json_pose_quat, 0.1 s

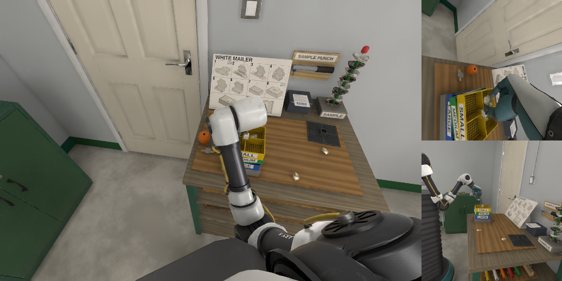R 443 -292 221, 6 -38 -92, 99 16 0, 9, tips 15 30 125, 15 64 125, 6 44 65, -10 42 58, -22 41 53. Base. Head -24 49. Camera 62 -34 694, 60 -27 -76, -41 -91 0
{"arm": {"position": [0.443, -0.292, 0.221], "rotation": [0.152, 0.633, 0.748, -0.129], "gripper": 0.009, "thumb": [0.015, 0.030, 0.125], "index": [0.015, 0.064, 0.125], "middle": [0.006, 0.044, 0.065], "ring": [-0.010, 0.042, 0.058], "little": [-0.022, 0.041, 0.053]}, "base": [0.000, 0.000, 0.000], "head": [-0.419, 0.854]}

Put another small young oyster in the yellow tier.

{"arm": {"position": [0.444, -0.306, 0.184], "rotation": [0.146, 0.633, 0.748, -0.136], "gripper": 0.000, "thumb": [0.016, 0.038, 0.122], "index": [0.016, 0.056, 0.123], "little": [-0.021, 0.041, 0.053]}}
